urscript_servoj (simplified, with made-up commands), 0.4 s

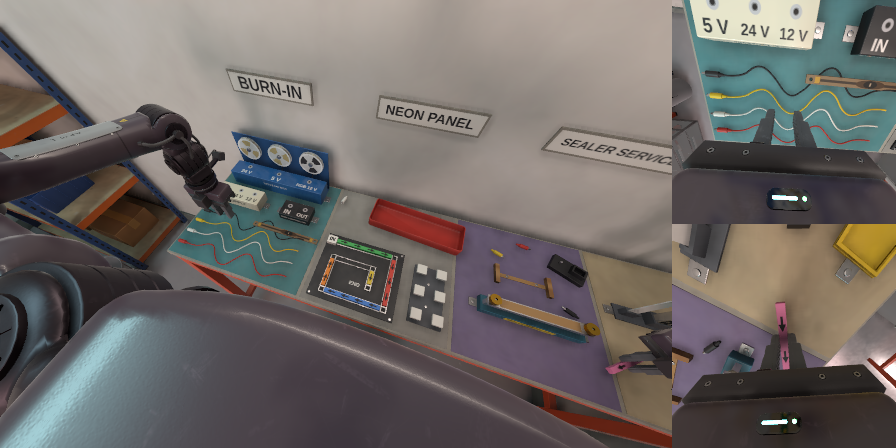R joints 91 83 -119 71 -63 9 -46, 369 -617 861, 0 0 -100, -80 -59 0, 11. L joints 108 88 -121 102 -77 -2 -76, 375 477 924, 0 0 -100, 3 -100 0, 26. Torso joints 776. Base. Camera 120 23 1473, 51 19 -84, 35 -94 0
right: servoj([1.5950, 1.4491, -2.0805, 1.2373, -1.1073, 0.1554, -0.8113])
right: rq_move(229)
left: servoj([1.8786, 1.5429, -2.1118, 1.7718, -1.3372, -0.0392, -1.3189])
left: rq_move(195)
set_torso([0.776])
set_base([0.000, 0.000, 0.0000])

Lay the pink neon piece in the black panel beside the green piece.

right: servoj([1.7024, 1.5579, -1.9556, 1.5649, -1.3157, 0.0021, -0.8422])
right: rq_move(236)
left: servoj([1.8780, 1.5408, -2.1123, 1.7699, -1.3365, -0.0381, -1.3187])
